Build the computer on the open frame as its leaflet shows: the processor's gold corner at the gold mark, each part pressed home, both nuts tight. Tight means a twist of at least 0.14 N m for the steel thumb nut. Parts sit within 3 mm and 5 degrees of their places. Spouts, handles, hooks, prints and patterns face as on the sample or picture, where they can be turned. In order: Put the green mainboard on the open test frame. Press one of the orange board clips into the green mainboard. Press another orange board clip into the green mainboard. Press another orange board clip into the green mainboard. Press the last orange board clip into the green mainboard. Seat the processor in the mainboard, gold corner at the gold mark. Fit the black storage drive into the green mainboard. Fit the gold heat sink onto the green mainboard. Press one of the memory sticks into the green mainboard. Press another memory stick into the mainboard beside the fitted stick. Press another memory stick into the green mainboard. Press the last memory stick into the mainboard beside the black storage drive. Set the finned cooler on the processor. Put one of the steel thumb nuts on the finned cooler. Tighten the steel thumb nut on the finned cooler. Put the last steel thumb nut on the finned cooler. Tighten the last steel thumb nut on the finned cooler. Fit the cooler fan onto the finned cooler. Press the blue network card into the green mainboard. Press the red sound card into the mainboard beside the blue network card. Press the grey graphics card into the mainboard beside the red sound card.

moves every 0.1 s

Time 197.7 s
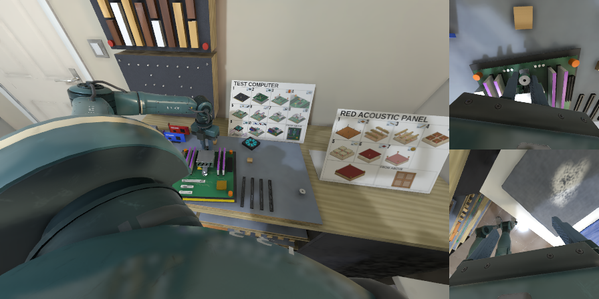C545 R624589217500600500569500428110e604538145 L479623376500600501595501468025e419547337 E546544

L500500500500443500500
L500500500500443500500
L500500500500443499500
L500500500500444499500
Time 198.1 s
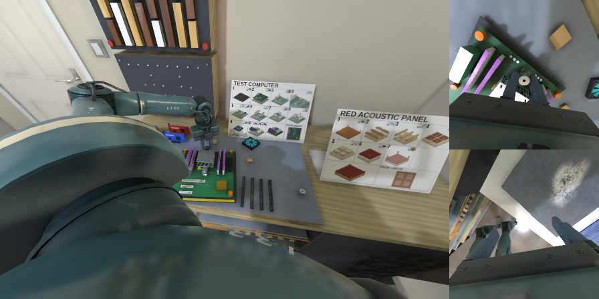C545 R624589217500600500569500428110e604538145 L478623376500600502581499559025e419547337 E546544

L500500500500444500500
L500500500499444500500
L500500500499444499500
L500500500500443500500
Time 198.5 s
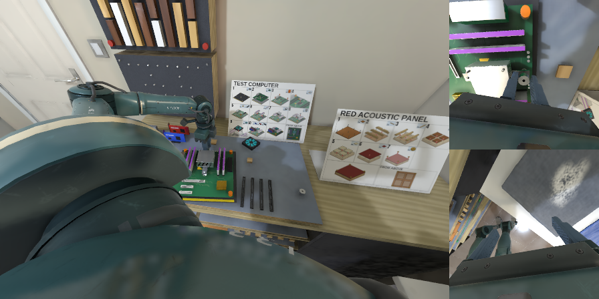C545 R624589217500600500569500428110e604538144 L478623376500600501521499598025e419547337 E546544

L500500500500443500500
L500500500500444500500
L500500500500444500500
L500500500500444499500
